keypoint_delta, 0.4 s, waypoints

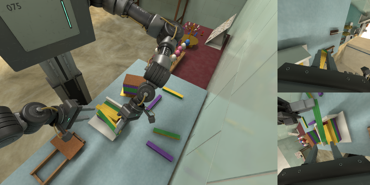R -188 521 284, 51 70 49, -51 71 -49, 42. L -55 561 226, -51 71 -49, -51 -71 -49, 18. Base. Camera 741, 4 79 61, 100 -5 0

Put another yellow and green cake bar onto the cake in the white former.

R529539528500500500500500500 L500500500503503502498497498 B500500500
